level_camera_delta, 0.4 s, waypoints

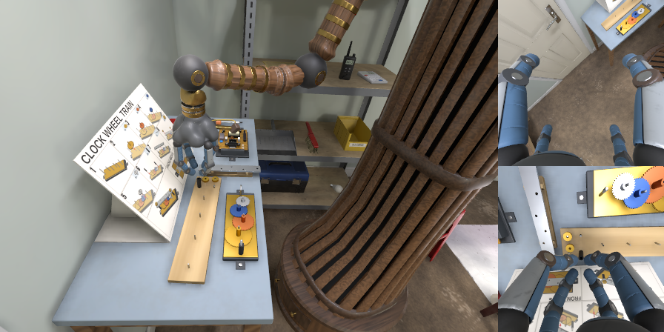R -126 481 601, 0 100 0, -73 0 -68, 24, tips 0 -22 178, 21 0 179, 0 22 179, -21 0 179. L 317 -7 -10, -51 86 -2, -8 -2 100, 195, tips 0 110 179, 110 0 179, 0 -110 179, -110 0 179. Camera 575, 4 61 79, 100 -6 0

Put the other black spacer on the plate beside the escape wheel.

R498547500500497500500t500500500i500500500m500501500r500500500 L499500500500500500500
